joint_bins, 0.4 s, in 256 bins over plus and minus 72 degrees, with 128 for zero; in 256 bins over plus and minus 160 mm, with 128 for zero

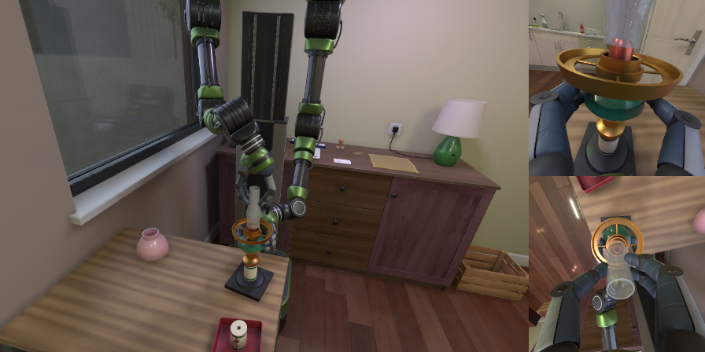R joints -27 22 85 30 -81 132, 553 83 1065, -1 -1 -100, -22 -98 2, 20, tips 0 -18 145, 12 18 146, -12 20 146. L joints -5 0 48 121 -60 -48, 548 80 922, 97 -22 -4, -22 -97 4, 67, tips 0 42 145, 12 -39 146, -12 -44 146. Torso joints 820. Base. Camera 1175 179 1420, -91 -11 -41, -14 99 6

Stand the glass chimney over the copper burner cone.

128 128 128 128 128 128 11 128 128 128 128 128 128 128 128 128 128 128 128 128 128 128 106 128 128 128 128 128 128 128 128 128 128 128 128 128
